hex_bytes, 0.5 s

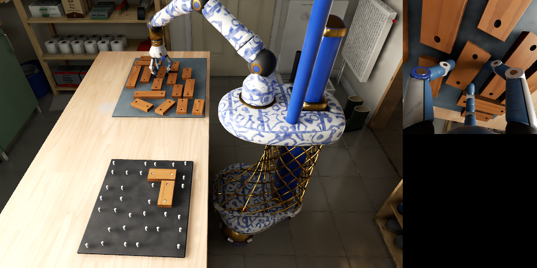R -230 793 1359, 0 100 0, -99 0 14, 57, tips 0 -39 147, 29 19 146, -30 19 146. Base. Camera 822, -1 68 73, 100 1 0

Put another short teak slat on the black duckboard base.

9F779D62D8008017E4B628008008008117F07FB7F17FC7FD800800800
